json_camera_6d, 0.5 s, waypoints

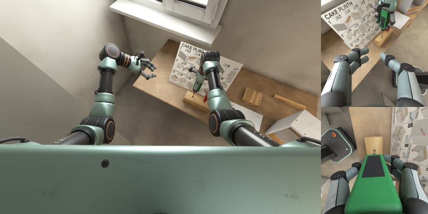R 225 -125 832, -1 42 91, 50 -78 36, 35, tips 0 -27 145, 12 25 146, -12 26 146. L -40 -189 716, 75 14 65, 16 91 -38, 26, tips 0 22 146, 12 -21 146, -12 -21 147. Base. Camera 893, 0 -42 -91
{"right": {"position": [0.225, -0.125, 0.832], "rotation": [-0.864, -0.463, 0.201, 0.504, -0.783, 0.364], "gripper": 0.035, "thumb": [0.000, -0.027, 0.145], "index": [0.012, 0.025, 0.146], "middle": [-0.012, 0.026, 0.146]}, "left": {"position": [-0.040, -0.189, 0.716], "rotation": [0.643, -0.387, -0.661, 0.156, 0.911, -0.381], "gripper": 0.026, "thumb": [0.000, 0.022, 0.146], "index": [0.012, -0.021, 0.146], "middle": [-0.012, -0.021, 0.147]}, "base": [0.000, 0.000, 0.000]}

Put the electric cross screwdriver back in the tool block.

{"right": {"position": [0.226, -0.120, 0.841], "rotation": [-0.863, -0.463, 0.200, 0.504, -0.784, 0.363], "gripper": 0.020, "thumb": [0.000, 0.016, 0.120], "index": [0.012, -0.010, 0.130], "middle": [-0.012, -0.009, 0.132]}, "left": {"position": [-0.040, -0.188, 0.716], "rotation": [0.643, -0.386, -0.661, 0.156, 0.911, -0.381], "gripper": 0.026, "thumb": [0.000, 0.022, 0.146], "index": [0.012, -0.021, 0.147], "middle": [-0.012, -0.021, 0.147]}, "base": [0.000, 0.000, 0.000]}
